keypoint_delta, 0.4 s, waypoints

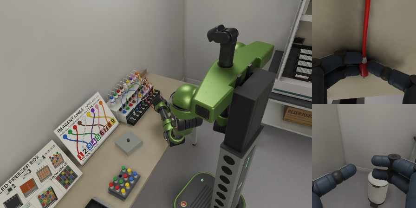R 459 1192 1569, 15 6 99, 99 -8 -15, 22, tips 0 -20 130, 12 19 131, -12 19 131. L 5 1323 1281, 8 99 -10, 72 1 69, 5, tips 0 12 127, 12 -10 128, -12 -11 130. Base. Camera 2121, -5 67 74, 100 7 0

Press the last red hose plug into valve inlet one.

R500500500495500501504500500t500500500i500500500m500500500 L500498499497501494505500502t500480486i500515492m500519488 B500500500
